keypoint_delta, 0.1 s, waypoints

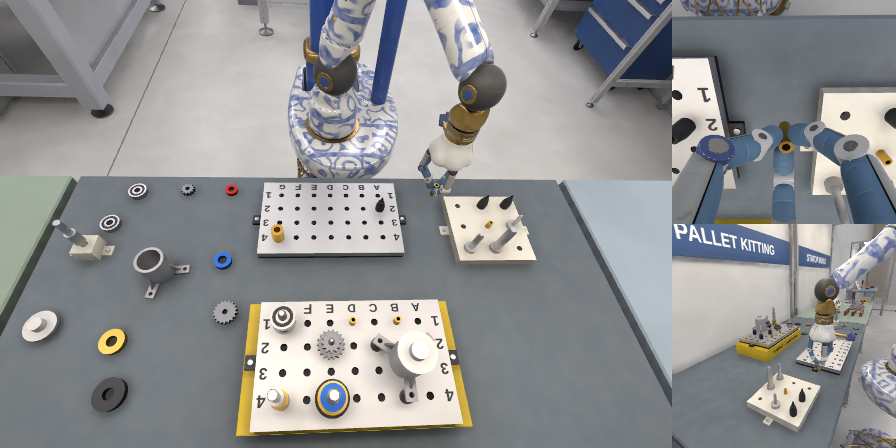R 262 573 472, 0 100 -3, 88 -2 -48, 7, tips 0 -10 146, 11 6 147, -11 6 146. Base. Camera 1525, 4 85 53, 100 -5 0

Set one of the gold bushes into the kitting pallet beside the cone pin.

R452500506502499505490501511t500510495i486492492m512493493 B500500500
